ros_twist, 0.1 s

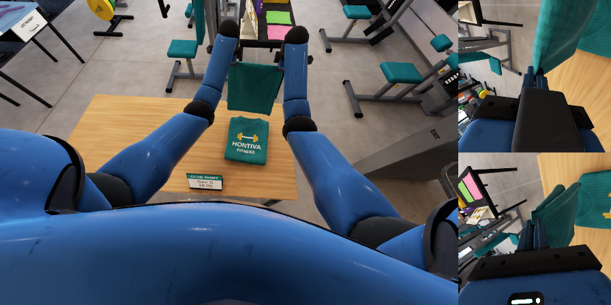R 817 -134 453, 54 -1 -84, -84 1 -54, 7. L 820 100 453, 53 0 -85, -85 1 -53, 7. Base. Camera 92 9 945, 43 6 -90, 15 -99 0

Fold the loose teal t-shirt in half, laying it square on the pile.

right_twist: {linear: {x: 0.037, y: -0.036, z: -0.049}, angular: {x: 0.01, y: -0.06, z: 0.01}}
right_gripper: {position: 0.007}
left_twist: {linear: {x: 0.039, y: -0.035, z: -0.058}, angular: {x: 0.00, y: 0.00, z: 0.00}}
left_gripper: {position: 0.006}
cmd_vel: {linear: {x: 0.000, y: 0.000}, angular: {z: 0.00}}
